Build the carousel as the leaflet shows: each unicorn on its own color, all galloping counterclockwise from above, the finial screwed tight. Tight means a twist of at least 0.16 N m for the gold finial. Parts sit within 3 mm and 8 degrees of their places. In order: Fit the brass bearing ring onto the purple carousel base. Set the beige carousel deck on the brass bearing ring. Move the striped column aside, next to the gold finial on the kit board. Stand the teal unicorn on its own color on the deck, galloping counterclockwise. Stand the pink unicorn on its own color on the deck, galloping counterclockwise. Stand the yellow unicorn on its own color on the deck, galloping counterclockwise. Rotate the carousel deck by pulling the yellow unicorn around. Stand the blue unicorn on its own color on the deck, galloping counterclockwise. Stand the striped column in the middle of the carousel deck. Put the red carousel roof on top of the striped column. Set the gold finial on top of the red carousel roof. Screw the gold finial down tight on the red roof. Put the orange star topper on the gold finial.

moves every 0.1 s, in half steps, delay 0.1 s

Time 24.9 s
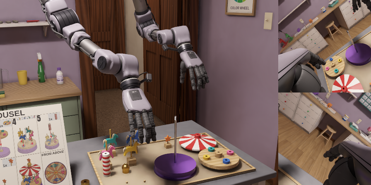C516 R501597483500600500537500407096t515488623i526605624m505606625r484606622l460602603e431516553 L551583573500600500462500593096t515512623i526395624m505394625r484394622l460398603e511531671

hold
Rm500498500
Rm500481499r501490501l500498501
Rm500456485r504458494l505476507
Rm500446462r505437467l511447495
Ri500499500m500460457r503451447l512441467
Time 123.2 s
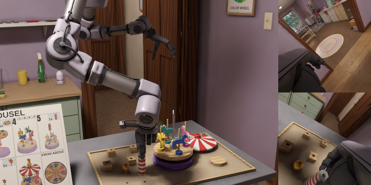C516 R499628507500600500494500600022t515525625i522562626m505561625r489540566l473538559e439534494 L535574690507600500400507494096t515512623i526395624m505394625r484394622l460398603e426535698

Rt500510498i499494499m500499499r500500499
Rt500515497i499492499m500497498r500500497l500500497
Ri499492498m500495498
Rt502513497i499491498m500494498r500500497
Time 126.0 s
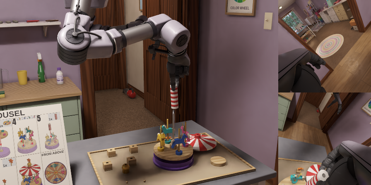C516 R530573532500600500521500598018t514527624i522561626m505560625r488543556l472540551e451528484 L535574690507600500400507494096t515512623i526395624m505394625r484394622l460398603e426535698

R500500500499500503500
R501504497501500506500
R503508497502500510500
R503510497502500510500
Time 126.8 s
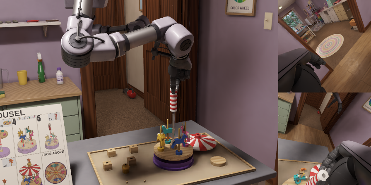C516 R530576531494600502521500598018t514527624i522561626m505560625r488543556l472540551e453531487 L535574690507600500400507494096t515512623i526395624m505394625r484394622l460398603e426535698

R500508500
hold
R500502500
hold
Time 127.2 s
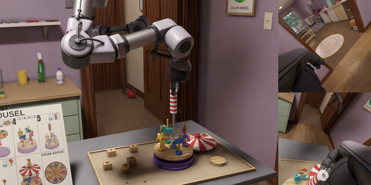C516 R530578532494600502521500598018t514527624i522561626m505560625r488543556l472540551e453532488 L535574690507600500400507494096t515512623i526395624m505394625r484394622l460398603e426535698

hold
R500514500
R500532500
R500552500
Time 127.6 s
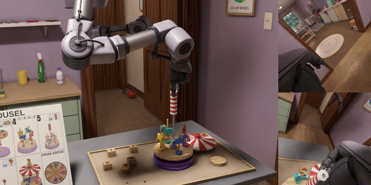C516 R531580532494600502521500598018t514527624i522561626m505560625r488543556l472540551e453533489 L535574690507600500400507494096t515512623i526395624m505394625r484394622l460398603e426535698

R500562500
R500572500
R500574500
R500568500
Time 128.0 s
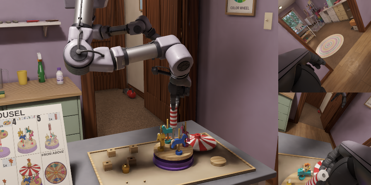C516 R531594532494600502521499598018t514527624i522561626m505560625r488543556l472540551e452540499 L535574690507600500400507494096t515512623i526395624m505394625r484394622l460398603e426535698

R500560500
R500550500
R500538500
R499528498
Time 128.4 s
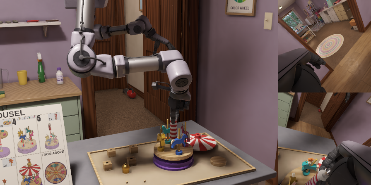C516 R531606532494600502521499598018t514527624i522561626m505560625r488543556l472540551e452545507 L535574690507600500400507494096t515512623i526395624m505394625r484394622l460398603e426535698

R499520498
R500512500
hold
hold
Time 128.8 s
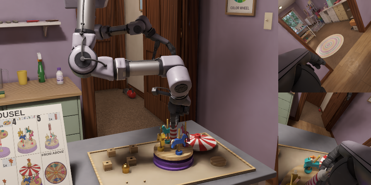C516 R531610532494600502520500598018t514527624i522561626m505560625r488543556l472540551e453546510 L535574690507600500400507494096t515512623i526395624m505394625r484394622l460398603e426535698

Rt502514496i499491497m500495498
R500502500t501505499i500497499m500498499
Rt500499500i500501500m500501500
hold
Ri500501500m500501500
Rt500499500i500501500m500501500
Rt500497500i500503500m500503500
Rt500494500i501508500m500509500r500499503l500499502
Rt501492500i501511499m500511500r500498506l500499504
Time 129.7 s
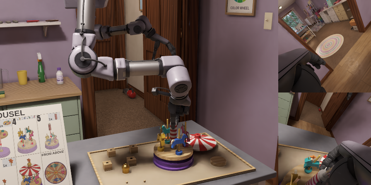C516 R531610531494600501521500598024t514524625i522564626m505563625r488543556l472540551e453546510 L535574690507600500400507494096t515512623i526395624m505394625r484394622l460398603e426535698

Rt501492500i501511499m500511500r500497507l500499504
Rt501496500r500499506l500499505
R500496500t500501500i500501500m500501500r500500504l500499504
R500490500t500499500i500501500m500502500l500499504
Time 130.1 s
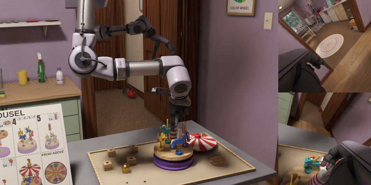C516 R531610532494600502521500598045t515516625i523576625m505576625r489540563l473539556e453546510 L535574690507600500400507494096t515512623i526395624m505394625r484394622l460398603e426535698

R500480500t500498500i500503500m500503500r500500502
R500472500t500498500i500503500r500500501
R504462500500498500500
R512450503500496500500
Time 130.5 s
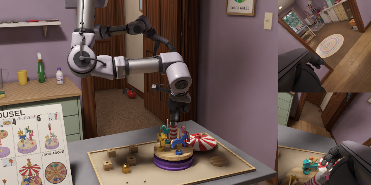C516 R531606532494600501521500598048t515515625i523578625m505578625r489540566l473538559e452545508 L535574690507600500400507494096t515512623i526395624m505394625r484394622l460398603e426535698

R533456516499494498500
R558480533499488498500
R571510552501486497500
R567532558501486497500
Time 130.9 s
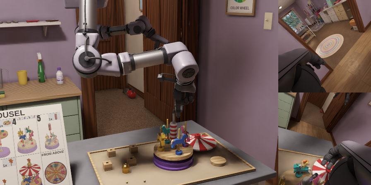C516 R537599535495600501515500599049t515515625i523579625m505579625r489540566l473538559e459547511 L535574690507600500400507494096t515512623i526395624m505394625r484394622l460398603e426535698

R556550563498484496500
R552558564498484496500
R545560563498484496500
R543562562498484496500
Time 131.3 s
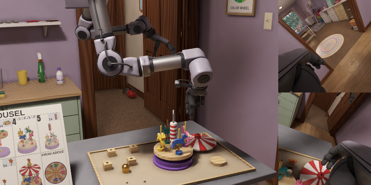C516 R551608548497600501504499600049t515515625i523579625m505579625r489540566l473538559e476551531 L535574690507600500400507494096t515512623i526395624m505394625r484394622l460398603e426535698

R537562560498488496500
R530560552498492496500
R519554538
R512546521
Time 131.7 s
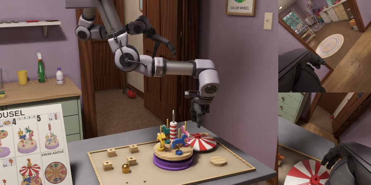C516 R559622560499600500495500600049t515515625i523579625m505579625r489540566l473538559e489548544 L535574690507600500400507494096t515512623i526395624m505394625r484394622l460398603e426535698

R504530509
hold
hold
hold
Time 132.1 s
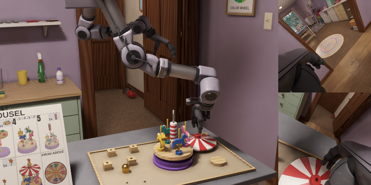C516 R560629563500600500494500600049t515515625i523579625m505579625r489540566l473538559e494546547 L535574690507600500400507494096t515512623i526395624m505394625r484394622l460398603e426535698

R501514497t500505500i500497500m500497500
R499528498t500506500i500495500m500495500
R502532499t500506500
R500528500t500505500i500495500m500495500
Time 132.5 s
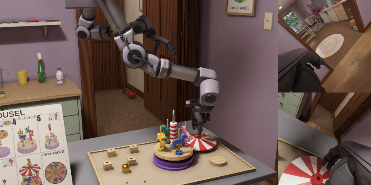C516 R560632563500600500494500600042t515518625i523576625m505576625r489540566l473538559e495546546 L535574690507600500400507494096t515512623i526395624m505394625r484394622l460398603e426535698

R500518500t500504500i500496500m500495500
R500510500t500504500i500496500m500495500
R500504500t500505500i500496500m500495500
Rt500505500i500496500m500495500
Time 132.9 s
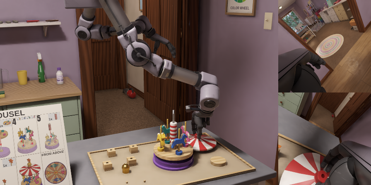C516 R560636563500600500494500600031t515524625i523571625m505570625r489540566l473538559e499544546 L535574690507600500400507494096t515512623i526395624m505394625r484394622l460398603e426535698

Rt500505500i500496500m500495500
Rt500500499i500496500m500495500
Ri500496500m500495500
Ri500496500m500495500
